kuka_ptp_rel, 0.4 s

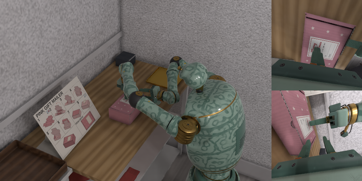R joints 115 22 -107 137 67 -144 76, 548 -70 924, 98 0 -20, 20 0 98, 42. L joints 122 -3 -96 52 141 -113 2, 633 -20 898, 0 0 -100, -100 0 0, 0. Torso joints 145. Base. Camera -323 1626 2276, 39 -72 -57, -88 -48 1

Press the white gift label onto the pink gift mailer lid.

R: PTP_REL {A1 11.90, A2 16.00, A3 -1.94, A4 1.63, A5 -11.79, A6 27.55, A7 -21.06}
R: GRIP(59.9)
L: PTP_REL {A1 1.13, A2 5.06, A3 -0.80, A4 14.62, A5 -0.88, A6 3.98, A7 7.02}
L: GRIP(0.1)
